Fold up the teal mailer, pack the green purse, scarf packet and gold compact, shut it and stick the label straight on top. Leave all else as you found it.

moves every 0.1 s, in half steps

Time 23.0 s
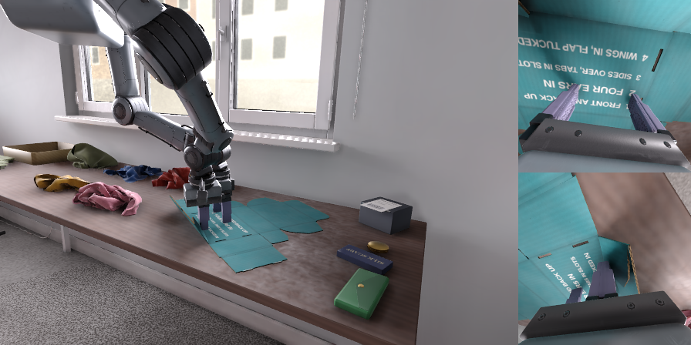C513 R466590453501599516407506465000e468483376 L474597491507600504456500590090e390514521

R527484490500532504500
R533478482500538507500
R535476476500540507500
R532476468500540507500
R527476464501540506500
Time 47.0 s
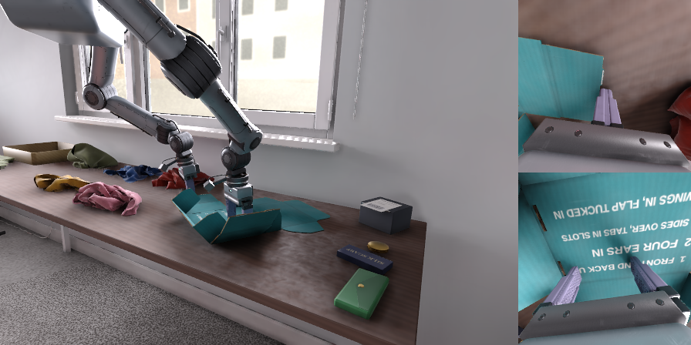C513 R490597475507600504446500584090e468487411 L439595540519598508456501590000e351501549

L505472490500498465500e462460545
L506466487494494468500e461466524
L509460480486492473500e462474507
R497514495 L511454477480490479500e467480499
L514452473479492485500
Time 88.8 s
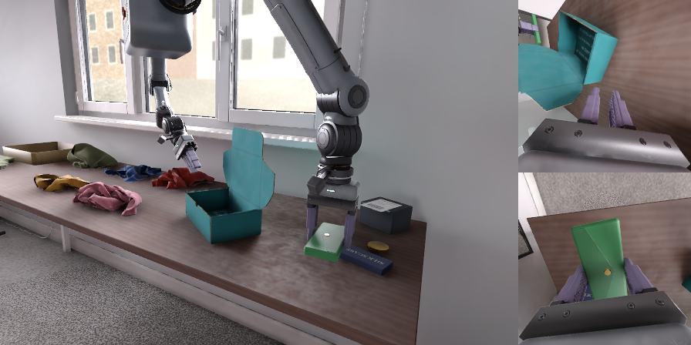C513 R539572401500600499408500540065e499442390 L445567530552569450452572550022e381488630

R410488541503474501500
R406488539500474500500
R407488540500476500500
R410488541501476502500
R410488541501474502500
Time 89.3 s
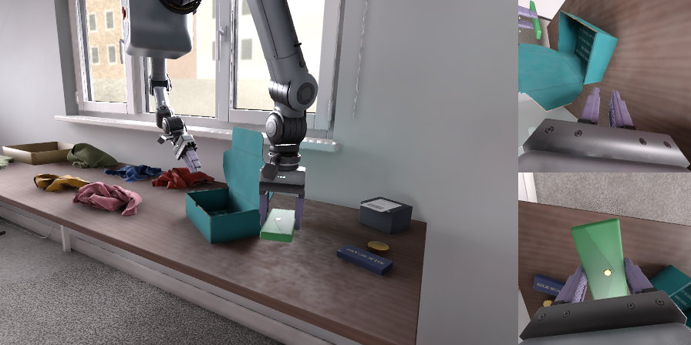C513 R516569411500600500402500519065e492432386 L445567530552569450452572550022e381488630

R414490548500474500500
R421492558500474500500
R433496574501474502500
R445498583501474502500
R454498589500474500500
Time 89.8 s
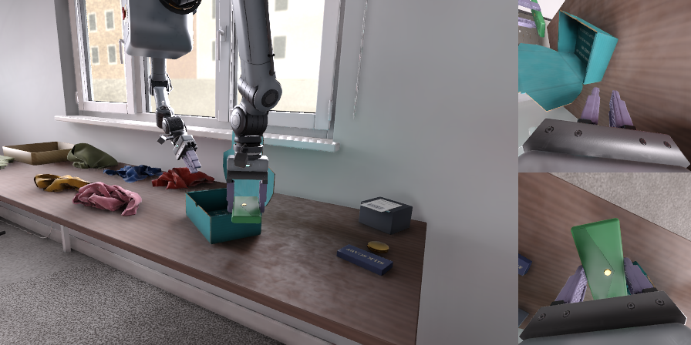C513 R495567431500600500400500492065e492434386 L445567530552569450452572550022e381488630

R457500590500474500500
R458500592500474500500e528554523
R457500590500474500500
R460500591502476499500
R457500590501476502500
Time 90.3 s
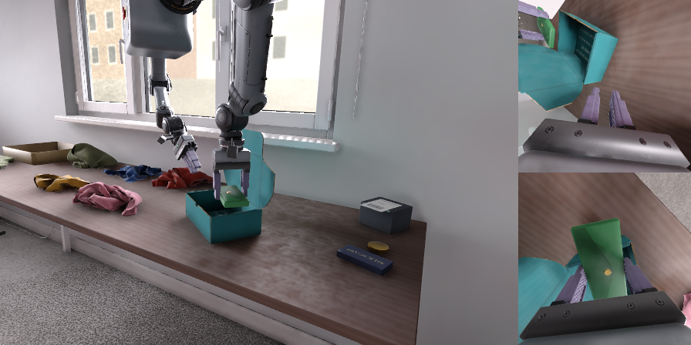C513 R483567456500600500405500468065e499450393 L445567530552569450452572550022e381488630

R457500590501474502500
R460504588500474500500
R464524576500478500500
R473542559500486500500
R484532531500492500500
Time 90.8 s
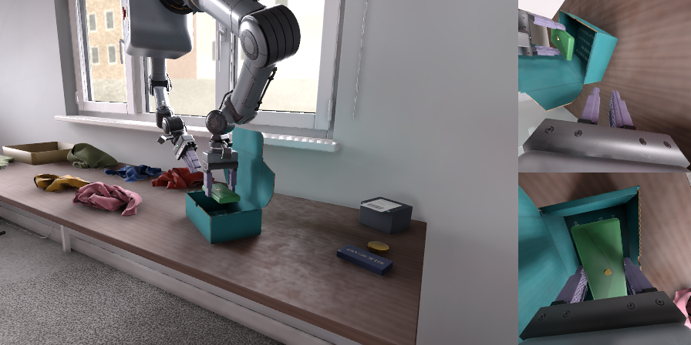C513 R474573476500600500413500450065e506471409 L445567530552569450452572550022e381488630

R494510509
hold
hold
R498536504500502500500e501514513
R496574505500504500500e497530525
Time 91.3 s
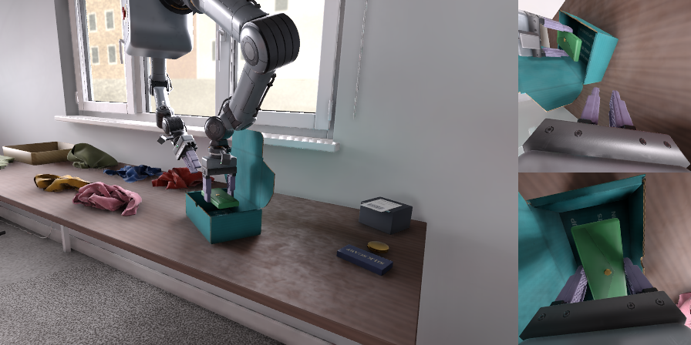C513 R473579476500600500413500451065e506474412 L445567530552569450452572550022e381488630

R496588505
R496582500
R500560500500500500500
R502536499500500500516
R503516501
